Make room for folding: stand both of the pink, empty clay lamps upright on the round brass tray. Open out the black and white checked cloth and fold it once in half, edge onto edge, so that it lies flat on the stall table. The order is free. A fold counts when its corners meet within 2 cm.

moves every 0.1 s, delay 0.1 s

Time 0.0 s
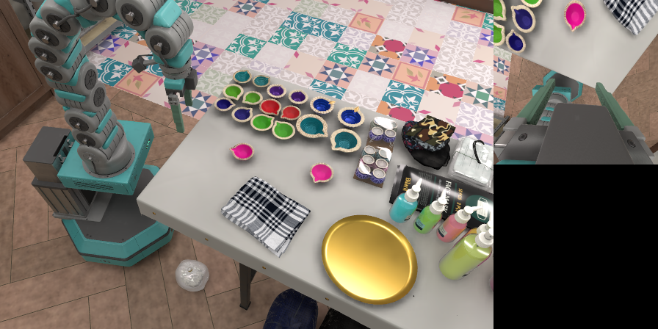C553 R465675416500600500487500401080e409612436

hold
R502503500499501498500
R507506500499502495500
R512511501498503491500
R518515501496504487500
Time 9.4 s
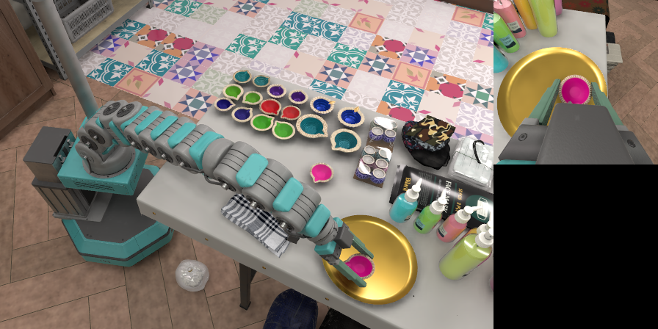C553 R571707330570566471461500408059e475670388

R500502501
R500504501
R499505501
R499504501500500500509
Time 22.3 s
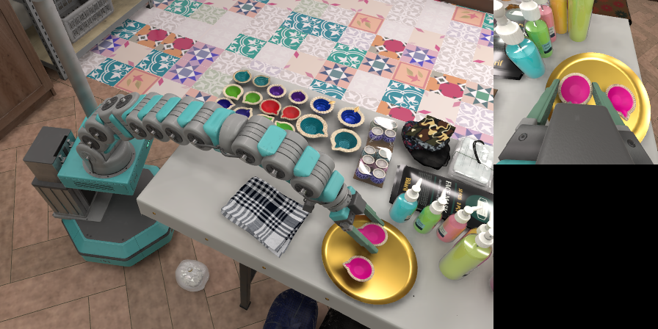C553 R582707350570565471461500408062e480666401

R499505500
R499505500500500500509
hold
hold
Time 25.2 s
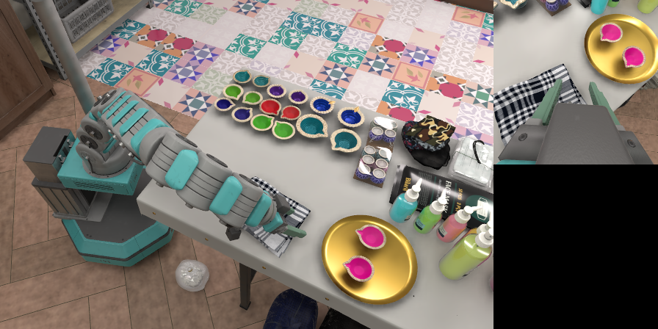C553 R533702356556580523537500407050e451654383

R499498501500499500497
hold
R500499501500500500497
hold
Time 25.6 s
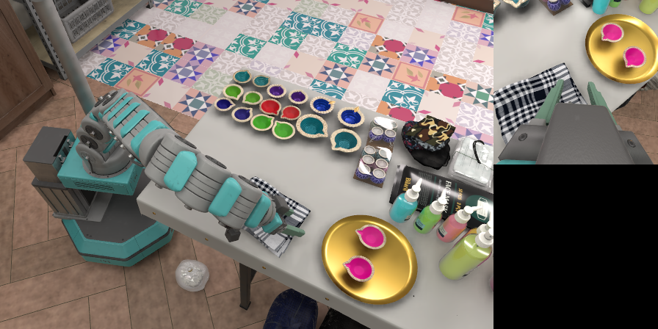C553 R533701356556579523538500408044e451655382

R499499501500500500497
hold
R499499501500500500497
hold
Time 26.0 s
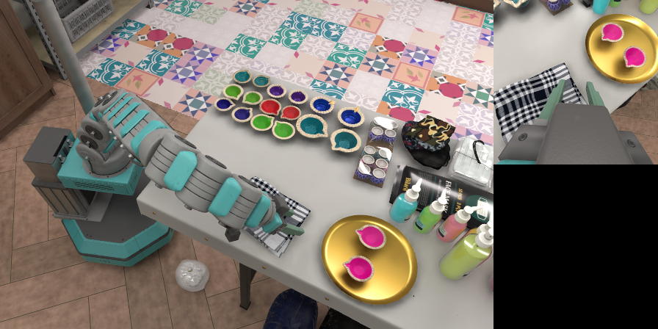C553 R533702357556580524538500408038e451655382

R500499501500500500497
hold
R499499501499500500497
hold
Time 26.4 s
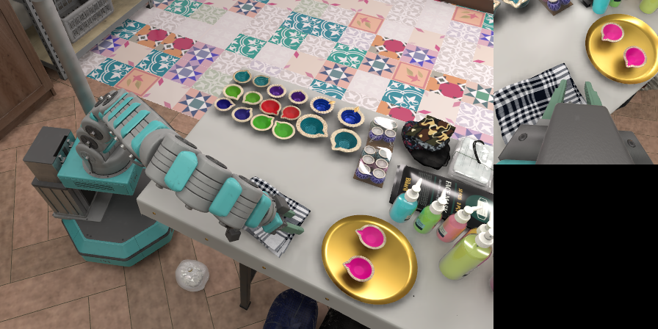C553 R533702357556580523538500408032e452655382

R499498500500500500497
R500501501500500501496
R501507504
R501513507499500502500
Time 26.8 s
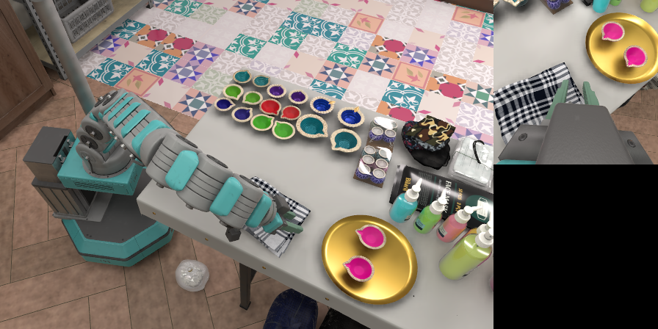C553 R533702357555580523538500408028e452655382

R500516507498500503500
R501517506
R500515504
R500513502
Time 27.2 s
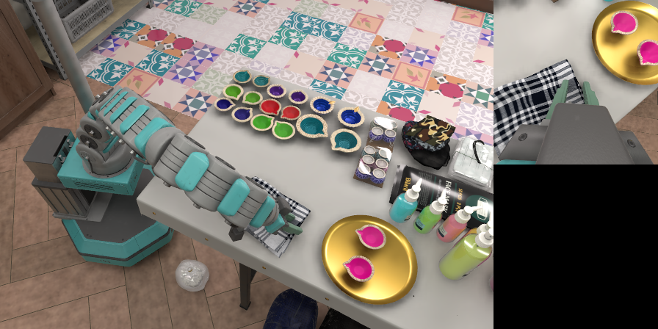C553 R534710359553582522539500408028e452654384

R499511501
R499513501
R500513501500500502500
hold
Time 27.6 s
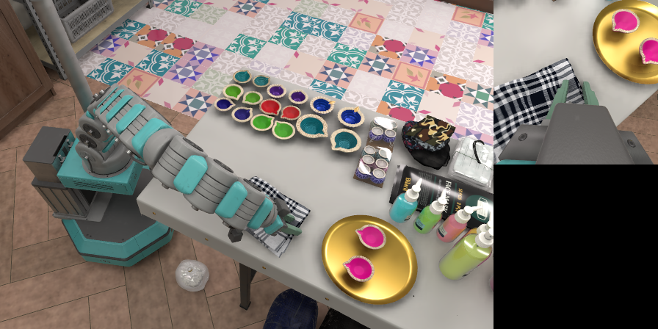C553 R534711360554581522538500408027e451654384

hold
R500509501
R500506501499500501500
R500502501
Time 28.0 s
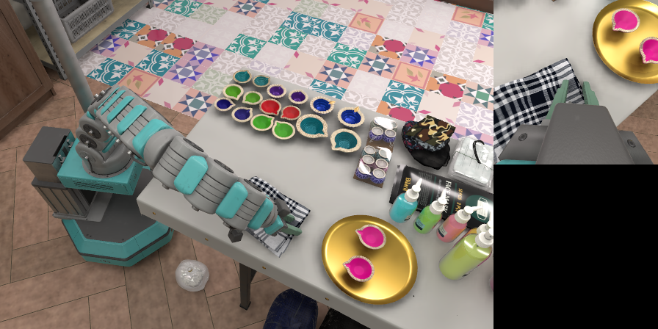C553 R534711360554581522538500407028e451655384

R500499501500499500490
R500498501500499500490
R499499501499500500490
R499499501
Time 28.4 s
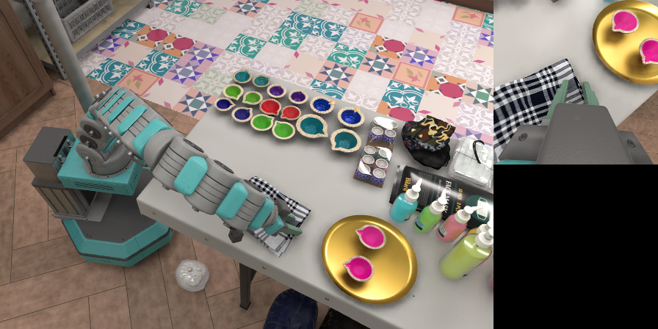C553 R534711360554581523538500408028e451655384

R499499500500500500490
hold
hold
R499499501500500500497
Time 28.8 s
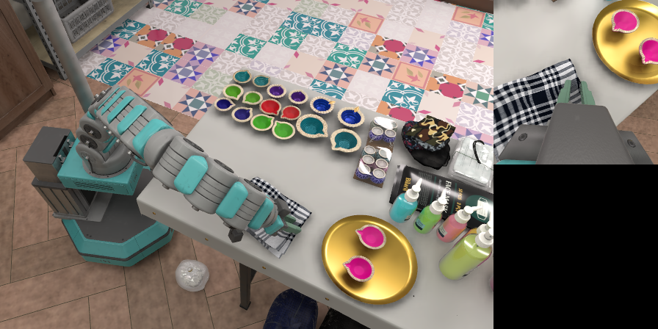C553 R534711360554581522538500408018e451654384

hold
hold
R500499501500500500492
R500499501500500500492
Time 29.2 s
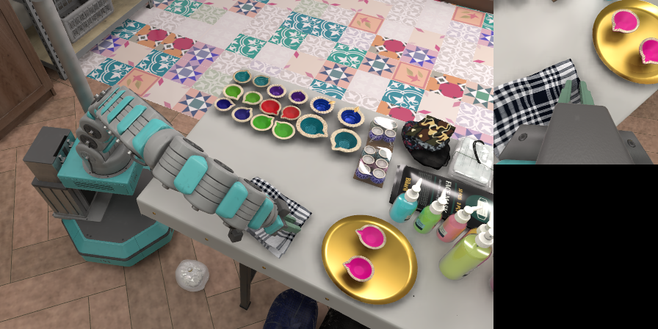C553 R534711360554581523538500408011e450654384

hold
R499500500500500500495
hold
hold
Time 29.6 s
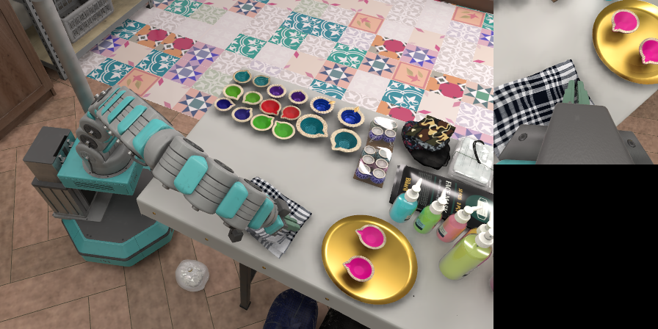C553 R534710360554581523538501408005e451654384

hold
hold
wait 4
R500499501
R502494500
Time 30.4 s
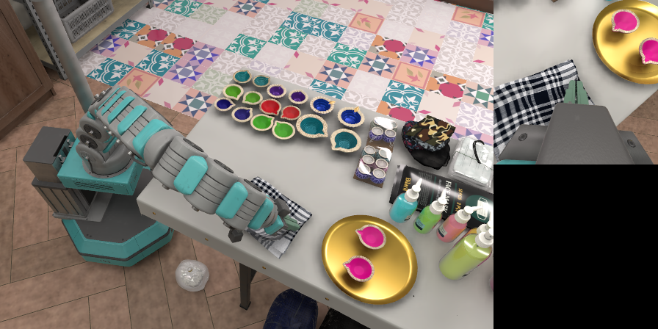C553 R534710360554581523538501408002e451654384

R503488498
R504486497
R504485498
R502490500
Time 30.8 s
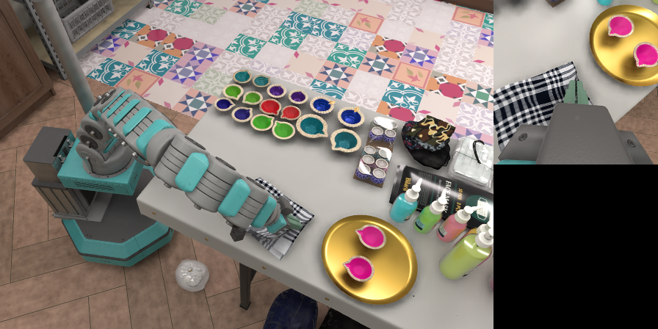C553 R535707359554581523538501408002e453656384

hold
hold
hold
hold
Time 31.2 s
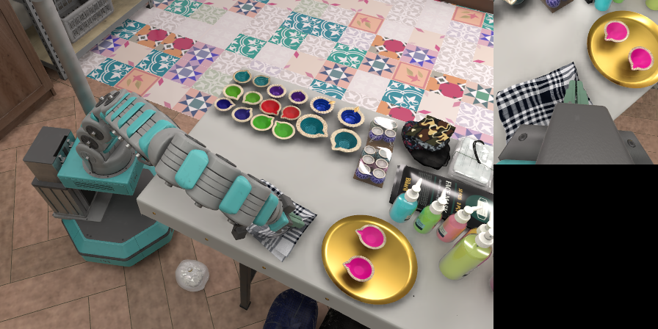C553 R536705358554581523538501408002e455656384

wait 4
Re503505502
Re507509503
R500499501499500500500e510511504
R498495502495498502500e513509509
R496491503491497505500e515501513
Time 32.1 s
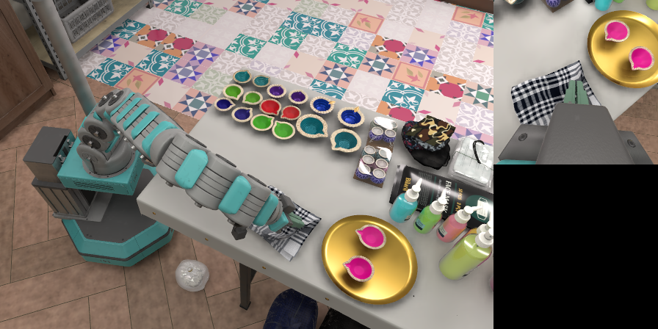C553 R536705358554581523538500408002e457659385

R494488505488496507500e516494517
R493486505486494507500e515492520
R493487506486494508500e516492521
R493487504485494509500e516492522
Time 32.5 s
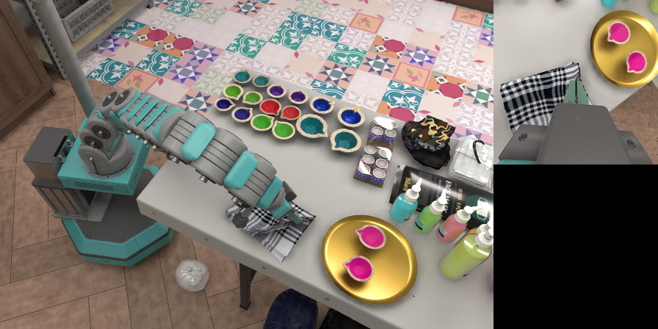C553 R534700359545588511545488411002e462657392

R492488504485494509500e513490524
R492488504485494509500e511489526
R490486504485495508500e509488528
R490486505486495508500e504484528
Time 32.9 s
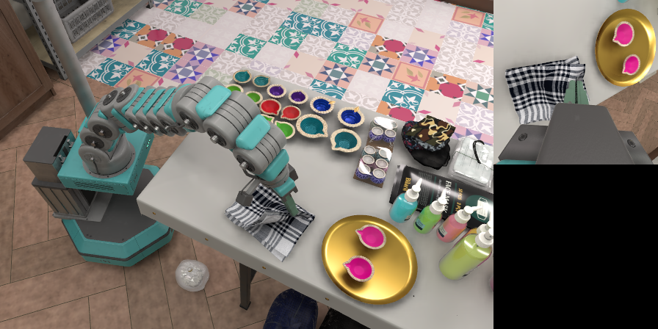C553 R531695361534594494555476420002e467652403

R486482508491495505500e493480521
R482478510496495502500
R476477513499494501500e477477510
R471477516500494502500e470474509
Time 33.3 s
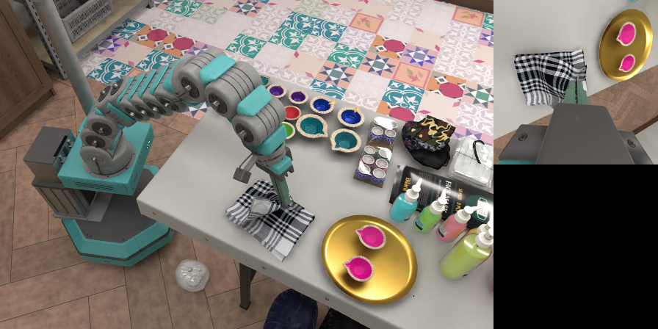C553 R525688364527595483563469428002e463643412

R471480516499495501500e465471507
R474486513499495500500
R478490512499496498500
R478491511498496498500
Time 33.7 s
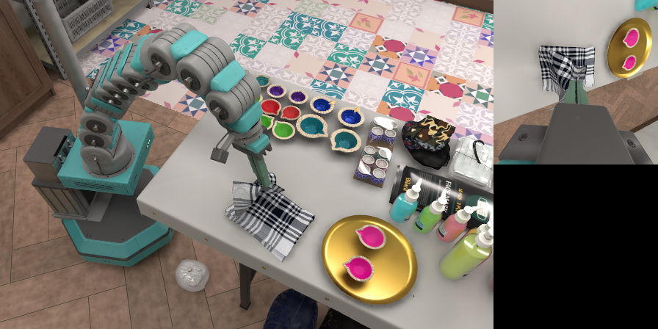C553 R513680371528595484569469434002e447631415

R475492513497496497500
R470495516497495497500
R468495517497494496500
R468499516496495495500
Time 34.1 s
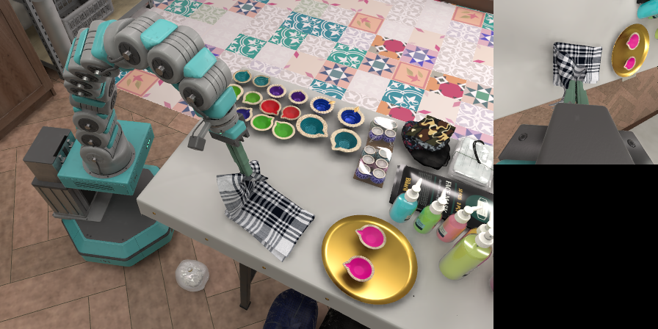C553 R502677376533593482571463440002e426623416

R469502516495495494500
R469505517494495493500
R468510518494495493500
R467514517493494493500
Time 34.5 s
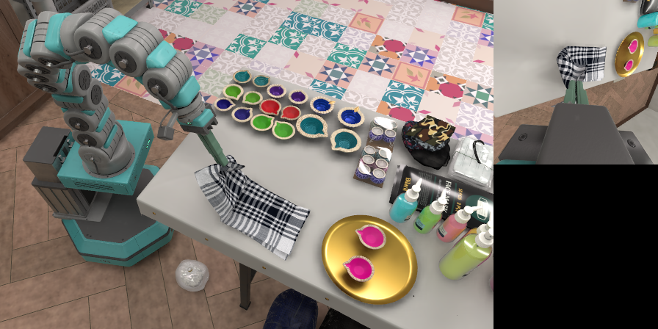C553 R488678383543587477571452449002e401621419

R468518517492494492500
R469521516492495492500
R471524514494495493500
R473525511496495494500
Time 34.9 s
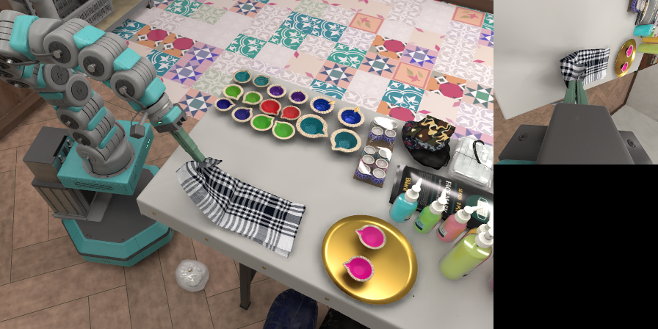C553 R474686391555578470568437462002e377626427

R475524508498496495500
R478524505501497496500
R481522503503498497500
R482524502504498499500
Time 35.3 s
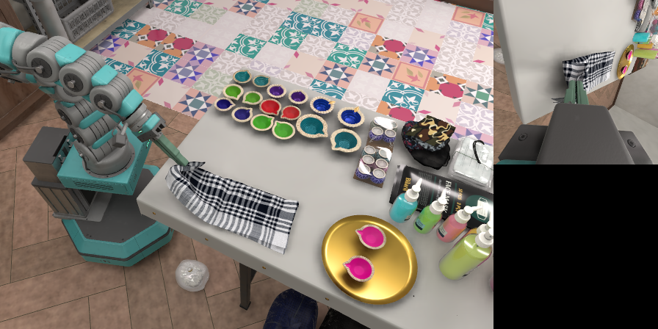C553 R463697395563572470564430468002e361635431

R484523500505499501500
R488520499505499502500
R491515499504499503500
R495508499
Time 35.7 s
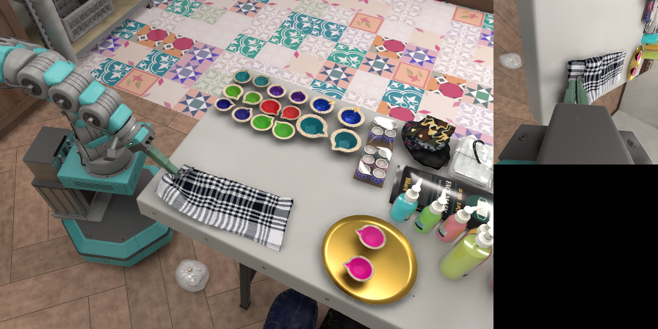C553 R456707395564573476565432465002e355644430

R499502499501500501500
hold
hold
hold
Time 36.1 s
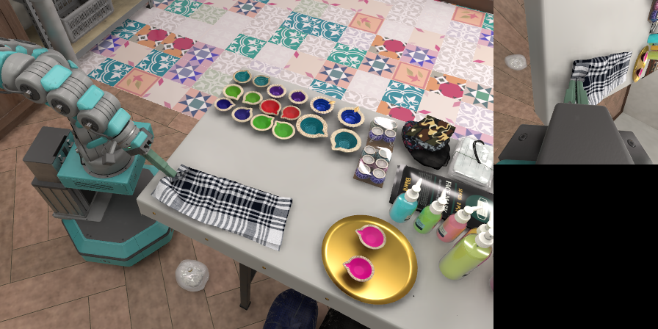C553 R455709395563575478566434464002e354645428

hold
R501501499
R501502498
hold
hold
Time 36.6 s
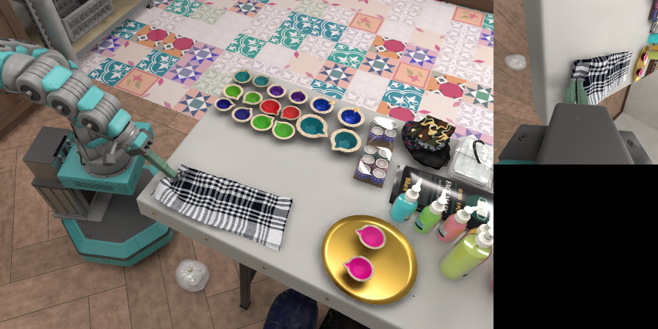C553 R455709395563575478566434464002e354645428

R501499500500500500514
R501497500
hold
hold
hold
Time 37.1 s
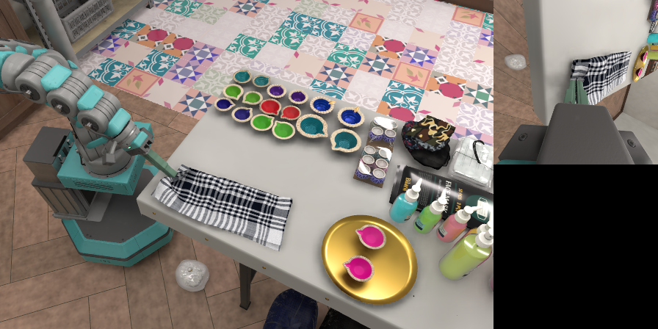C553 R455709395563575478566434464005e354644428

R500499500
R497495501
R495489501
R494483500
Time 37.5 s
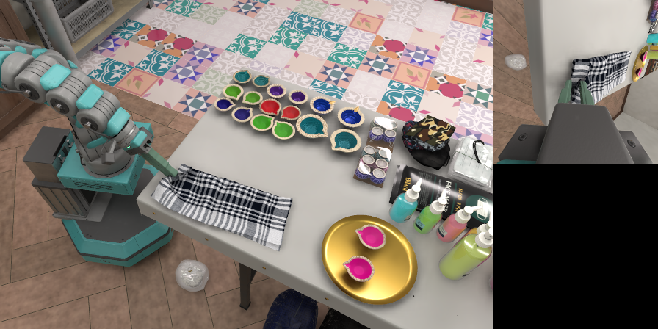C553 R454708395563575478566434464016e353645428

R493482499501501501510
R495488496503506502500
R499494494506512503500
R501499493508515505500
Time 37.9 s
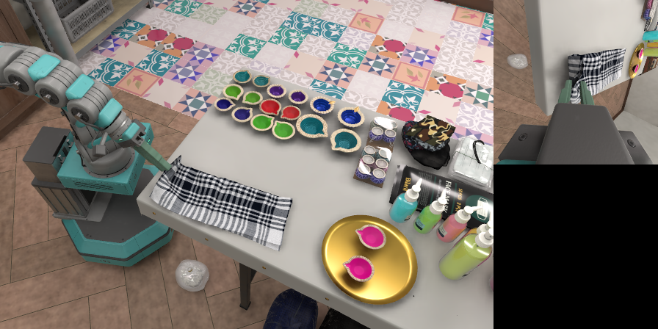C553 R452701394561576477565435460016e351642429

R501500493508516505500
R502499491507516504500
R503499491507516504500
R503500491507516504500
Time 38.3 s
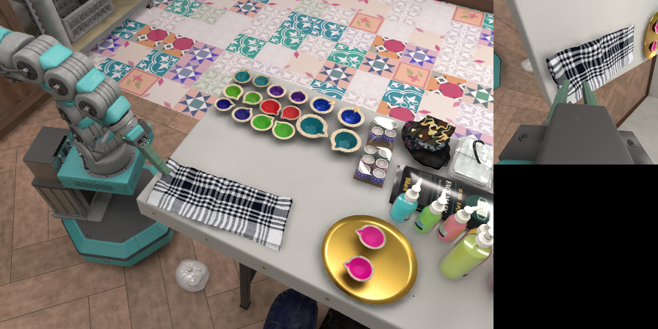C553 R452700391550583474557446439026e361633431

R503501490507516504500
R503501490508516504500
R503500491508516504500
R503500491507516504500
